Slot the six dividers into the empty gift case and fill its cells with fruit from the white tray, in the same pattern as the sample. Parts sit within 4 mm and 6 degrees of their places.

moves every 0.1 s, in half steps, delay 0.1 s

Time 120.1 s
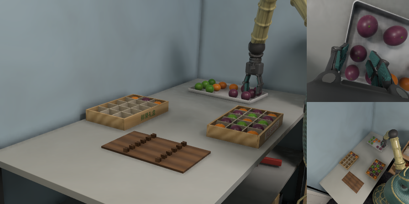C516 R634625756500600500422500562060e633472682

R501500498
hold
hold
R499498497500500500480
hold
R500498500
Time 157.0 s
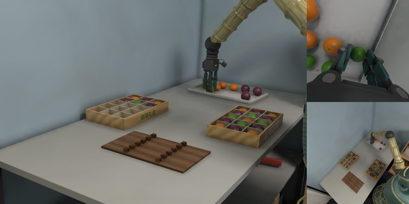C516 R580625775500600500438500422041e629491696

hold
R500498500
R500492500
R501482498
R499464497
R499440497
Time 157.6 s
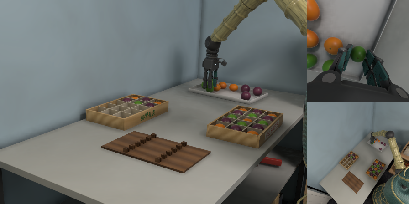C516 R580623775500600500438500422040e630490696

R489424486
R472420465
R455434441
R440460421500498500500
R431482412
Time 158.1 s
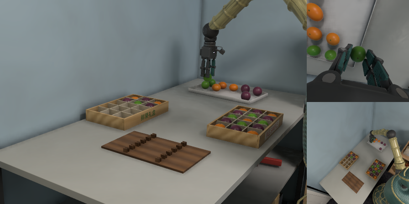C516 R573605767500600500438500422040e630479687

R431496412498498499500
R431500412498498499500
R432500410
R430498409499498502500
R430496409499496502500
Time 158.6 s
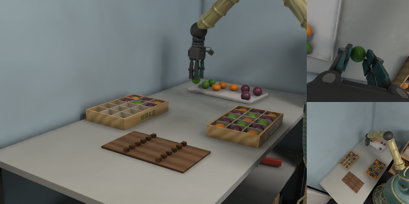C516 R554604743500600500439500421040e618473673

R430498409
R431498412500498500500
R430498409500498500500
R430498409
R429498411500498500500
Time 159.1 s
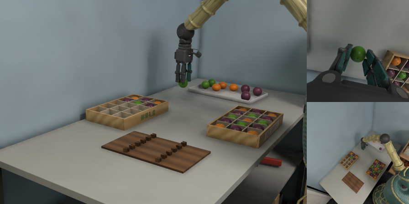C516 R536604718500600500441500419040e606470659

R429498411
R431498412499498502500
R431498412
R431498412499498502500
R431500412498496499500
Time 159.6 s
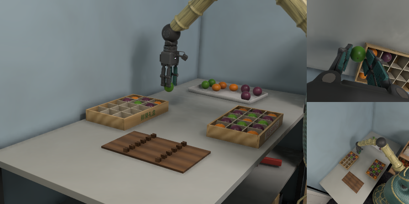C516 R519604697500600500442500418040e595470645

R432500410
R432498410500498500500
R432498415
R438500420499498502500
R446504432
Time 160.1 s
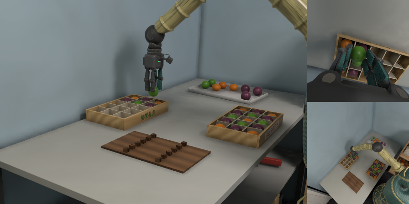C516 R499604671501600500444501417040e585473630

R455506441
R463510452
R472514465500498500500
R483516479
R492512489
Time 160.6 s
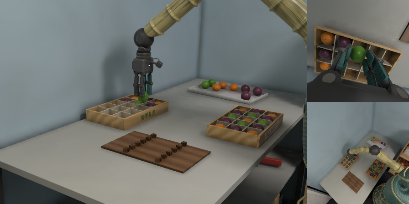C516 R488607658501600500445500416040e578478622

R499508497
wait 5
R500500500
hold
hold
hold
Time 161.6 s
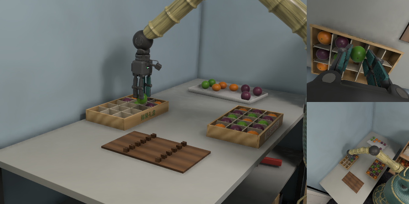C516 R488609657500600500445500416040e577479621

R500508500
R498518499
R498532499
R498540499
R500538500
R500532500
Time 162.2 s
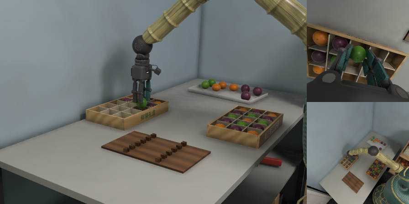C516 R488614657500600500445500416040e574482622

R501522498
R501512498
hold
R500500500500500500513
hold
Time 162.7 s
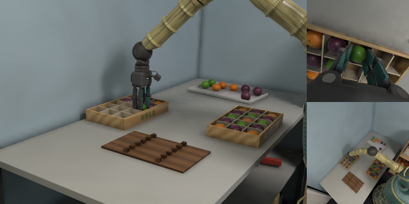C516 R487620657500600500445500416040e572485623

hold
hold
hold
hold
R500490500
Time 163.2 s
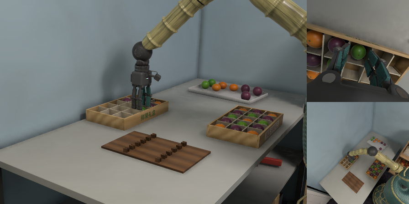C516 R487620657500600500445500416054e572485623

R500478500
R505458503
R514446507
R542450524
R569466542500502500500
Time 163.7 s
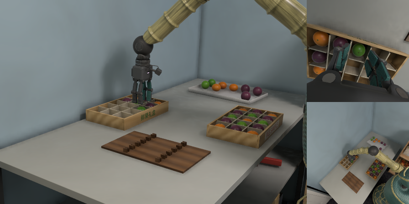C516 R489613658500600500445500416054e576480622

R585482554
R589494555500502500500
R591498555
R593500555
R593498555501502498500
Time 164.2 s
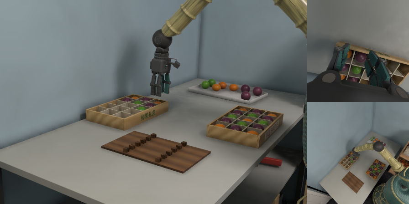C516 R510608672499600500444500417054e589469631

R592498557501504498503
R591500556
R591500556
R593500555498502499500
R593498555
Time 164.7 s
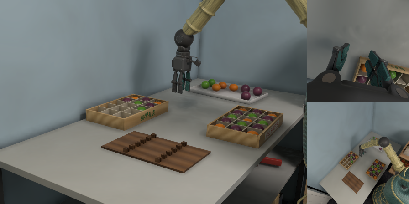C516 R535608687500600500443500418057e603462641

R593498555501502498500
R592498557
R591498556501502498500
R593500555
R591500556501502498500
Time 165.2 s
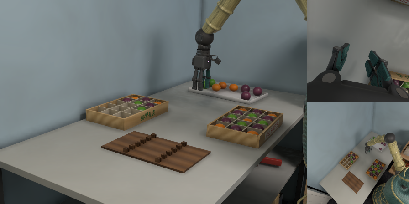C516 R560608702500600500441500419057e618458653

R591500555
R591498556500502500500
R593498555500502500503
R593498555501502498500
R591498556501502498500
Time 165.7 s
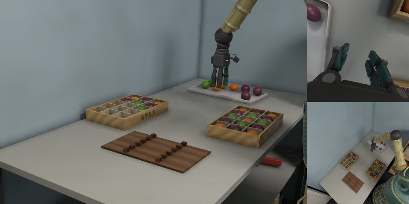C516 R585608718499600499440499420057e635456663

R589498555
R589500555503502499500
R582500550
R574500544501502498500
R562502536
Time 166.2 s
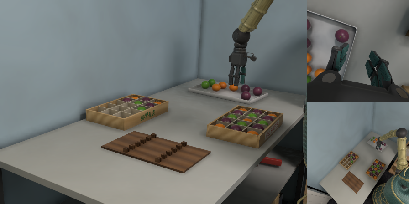C516 R609608733499600500439500421060e651457670

R552506531501502498500
R539510525
R527512517
R515510510
R507508503
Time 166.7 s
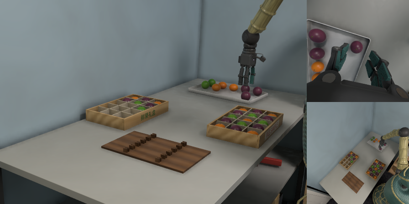C516 R622611741500600500438500422060e659459675

hold
hold
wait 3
R499500497
hold
hold
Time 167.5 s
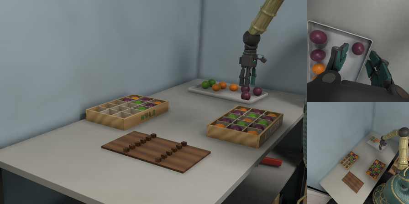C516 R623612741500600500438500422060e659460676

hold
R498508499
R498518499
R498534499
R500544500
R501544498
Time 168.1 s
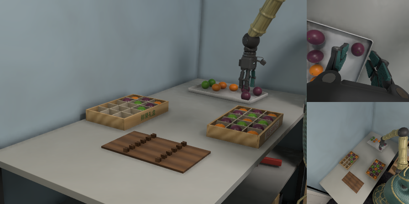C516 R623616741500600500438500422060e657462678

R501536498
R501522498
R501510498
R498502499
R498500499
